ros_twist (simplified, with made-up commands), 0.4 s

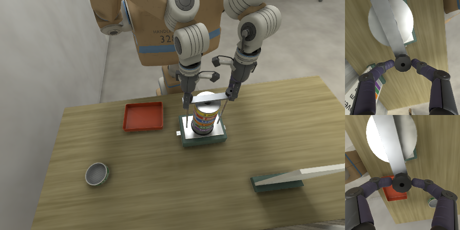R 408 -73 305, 0 0 -100, 90 -44 0, 34, tips 0 -27 130, 0 24 131. L 432 79 321, 0 0 -100, -89 45 0, 33, tips 0 25 146, 0 -24 146. Base. Camera 720 -190 774, -49 8 -87, 27 96 -6

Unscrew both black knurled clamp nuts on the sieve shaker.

right_twist: {linear: {x: 0.000, y: 0.001, z: 0.001}, angular: {x: 0.00, y: 0.00, z: -1.79}}
right_gripper: {position: 0.043}
right_thumb: {thumb_x: 0.000, thumb_y: -0.006, thumb_z: 0.001}
right_index: {index_x: 0.000, index_y: 0.011, index_z: 0.001}
left_twist: {linear: {x: -0.001, y: 0.001, z: -0.001}, angular: {x: 0.00, y: 0.00, z: -1.78}}
left_gripper: {position: 0.040}
left_thumb: {thumb_x: 0.000, thumb_y: 0.003, thumb_z: 0.000}
left_index: {index_x: 0.000, index_y: -0.006, index_z: 0.000}
cmd_vel: {linear: {x: 0.000, y: 0.000}, angular: {z: 0.000}}
